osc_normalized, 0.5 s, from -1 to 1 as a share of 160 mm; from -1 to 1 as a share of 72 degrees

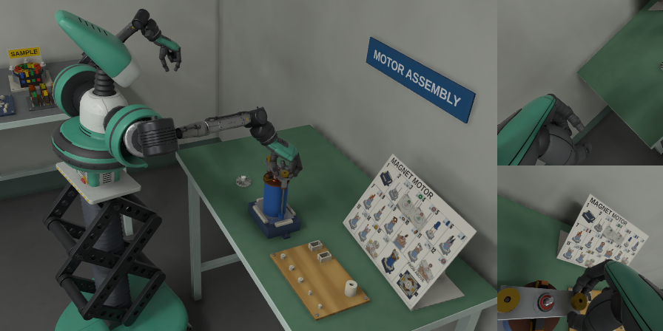R 374 -521 233, -1 0 -100, 74 -68 -1, 28, tips 14 25 125, 24 68 125, 7 68 125, -10 39 65, -21 39 59. L 410 183 339, -1 0 -100, -91 42 1, 8, tips 15 -31 124, 15 -63 126, 7 -44 74, -10 -40 66, -22 -39 59. Base. Camera -631 -1512 1161, 55 64 -54, 77 -64 3

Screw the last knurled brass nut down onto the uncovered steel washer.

[0.010, 0.006, 0.012, -0.004, -0.001, 0.683, 0.43, 0.000, 0.000, 0.000, 0.000, 0.000, 0.000, 0.000, 0.000, 0.000, 0.000, 0.006, 0.005, 0.000, 0.000, 0.000, 0.000, 0.000, 0.000, 0.000, 0.000, 0.000, 0.85, 0.000, 0.000, 0.000, 0.000, 0.000, 0.000, 0.000, 0.000, 0.000, 0.000, 0.000, 0.000, 0.000, 0.000, 0.000, 0.000, 0.000, 0.000]
